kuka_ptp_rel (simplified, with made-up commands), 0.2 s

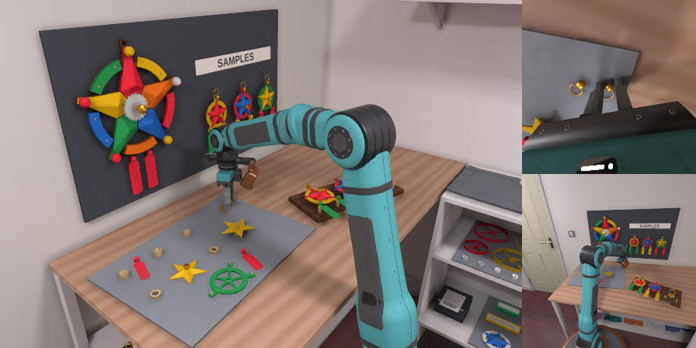R joints 30 12 100 0 68 139, 664 -342 25, 0 0 -100, 19 -98 0, 21. Camera 85 719 708, 36 -82 -44, -92 -39 -1

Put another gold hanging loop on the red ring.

GRIP(0.0)
